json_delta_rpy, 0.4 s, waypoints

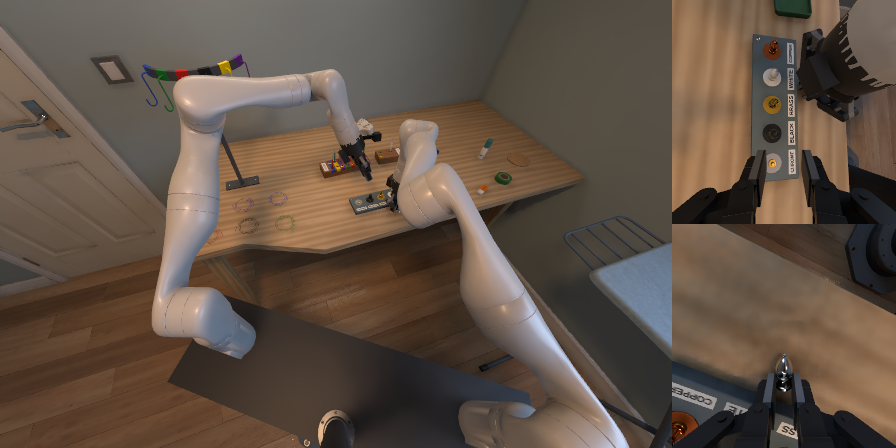R 650 -29 27, 0 0 -100, -86 51 0, 13. L 657 104 154, 3 -44 -90, -80 -54 24, 31. Camera 14 21 717, 57 17 -81, 29 -96 0

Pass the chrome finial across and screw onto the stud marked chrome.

{"right": {"position": {"x": -0.5, "y": 3.1, "z": 34.8}, "rotation": {"roll": 2.8, "pitch": -4.2, "yaw": 11.8}, "grip": 0.00}, "left": {"position": {"x": 0.3, "y": -0.9, "z": 0.0}, "rotation": {"roll": -0.1, "pitch": 0.5, "yaw": 0.5}}}
